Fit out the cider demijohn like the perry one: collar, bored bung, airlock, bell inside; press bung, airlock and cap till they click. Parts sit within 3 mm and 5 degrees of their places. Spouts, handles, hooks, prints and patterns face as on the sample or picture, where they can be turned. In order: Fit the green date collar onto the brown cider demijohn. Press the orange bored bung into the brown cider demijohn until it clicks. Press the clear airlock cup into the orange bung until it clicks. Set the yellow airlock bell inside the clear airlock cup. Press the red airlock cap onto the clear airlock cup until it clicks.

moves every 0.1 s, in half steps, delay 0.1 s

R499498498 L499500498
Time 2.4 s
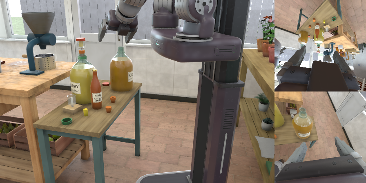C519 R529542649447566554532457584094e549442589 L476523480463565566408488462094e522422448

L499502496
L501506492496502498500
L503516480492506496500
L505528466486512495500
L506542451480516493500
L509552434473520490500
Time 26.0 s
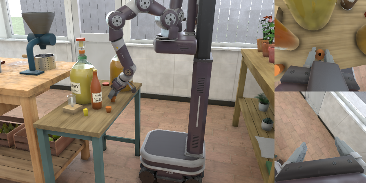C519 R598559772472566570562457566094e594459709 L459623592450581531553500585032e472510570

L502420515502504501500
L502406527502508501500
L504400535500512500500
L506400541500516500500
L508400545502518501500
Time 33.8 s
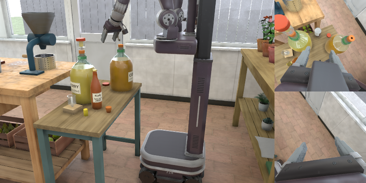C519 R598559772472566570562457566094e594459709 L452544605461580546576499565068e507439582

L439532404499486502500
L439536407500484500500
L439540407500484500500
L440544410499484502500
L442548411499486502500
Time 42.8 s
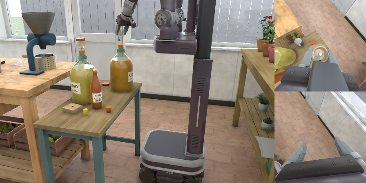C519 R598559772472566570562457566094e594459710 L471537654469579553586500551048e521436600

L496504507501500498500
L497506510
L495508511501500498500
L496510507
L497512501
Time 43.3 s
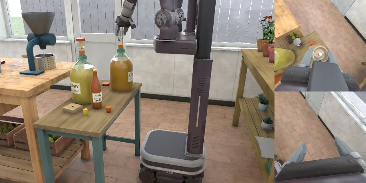C519 R598559772472566570562457566094e594459710 L470539657470579554586499551048e520437601

L499516497
L499522497
L499530497
L499536497
L499536497498500499500
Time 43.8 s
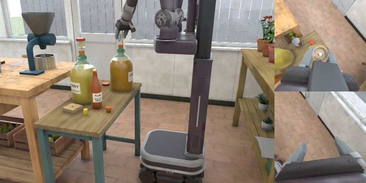C519 R598559772472566570562457566094e594459710 L470545657470579554586499550048e516440604

L498532499497500498500
L500538496493500496500
L500544496
Re500500500 L500546496e488526512
Re502500501 Le491526511
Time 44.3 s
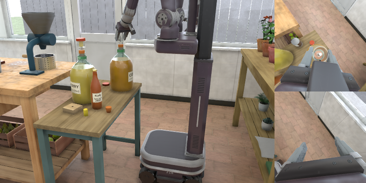C519 R599559772471565570562457566094e594459710 L470547657469578555586499550048e514442606

hold
R495498501 L493502500500500500500
hold
hold
L495502501
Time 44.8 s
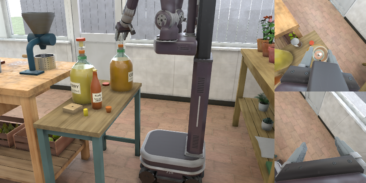C519 R598560772472566570562457566094e594459710 L470547657469577556586498550048e516443604

hold
L496500500
hold
R498498499 L497498498
L498496499496500500500
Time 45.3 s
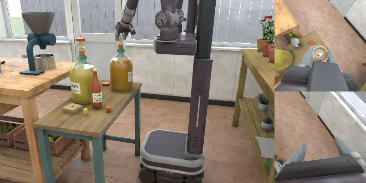C519 R598559772472566570562457566094e594459710 L470547657469577555586499550048e516443604

hold
L498494499
L498494499497500501500
hold
hold
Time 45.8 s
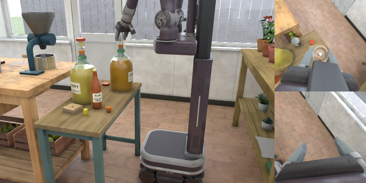C519 R598559772472566570562457566094e594459710 L470547657470579554586499550048e516443604

L498492499499500502513
hold
hold
hold
L500500496
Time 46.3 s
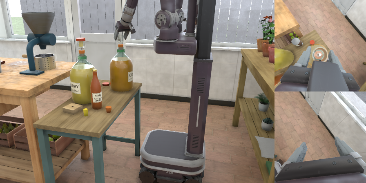C519 R598559772472566570562457566094e594459710 L470546657469579554586499550061e516442604

L505488489
L509472477
L518450462
L520440444501500498500
L505458421501496498500
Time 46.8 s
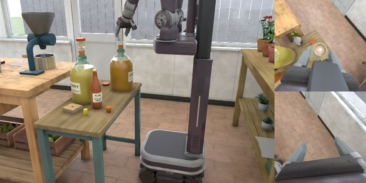C519 R598559772472566570562457566094e594459710 L473536650469579554586500551061e525436596

L486488403499492497500e525490463
L471514394498488499500
L465530392498482499500
L464540394498478499500
L466546398498476499500
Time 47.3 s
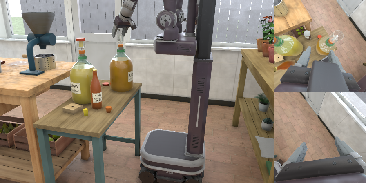C519 R598559772472566570562457566094e594459710 L468538626465579550581499559061e526435590

L468550399500474500500
L471554398497474501500
L473558397497474501500
L477560399497474501500
L480564401498472499500
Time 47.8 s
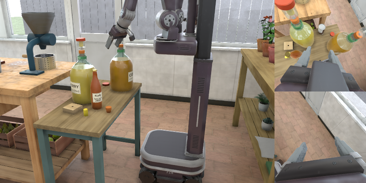C519 R598559772472566570562457566094e594459710 L460553598454579541565499576061e510443580

L485566402498472499500
L486568403497472501500
L490570405497472501500
L490572408496470500500
L489574409497470498500
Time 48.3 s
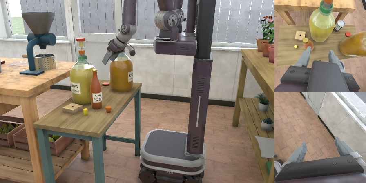C519 R598559772472566570562457566094e594459710 L458569577447579530547499588061e500454567

L484578411498470499500
L478580412497470501500
L470580419497470501500
L461578425497470498500
L450578432497470498500
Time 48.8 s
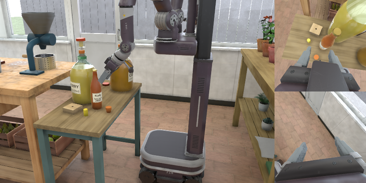C519 R598559772472566570562457566094e594459710 L451591553441580513521499598061e491477550

L443580444498474499500
L440576459498480499500
L445566471497486501500
L458550484
L475532494
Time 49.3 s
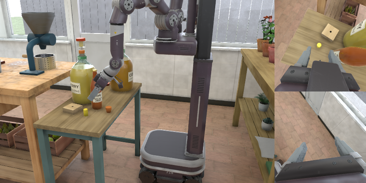C519 R598559772472566570562457566094e594459710 L437609543440580504506500600061e482495548

L488516500
hold
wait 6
L502498501
hold
hold
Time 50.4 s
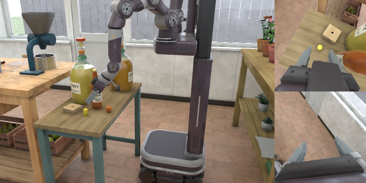C519 R598559772472566570562457566094e594459710 L435611543440580503506500600061e481497549

L497502501500500500484
L490514501
L482528503
L472544504
L465550504
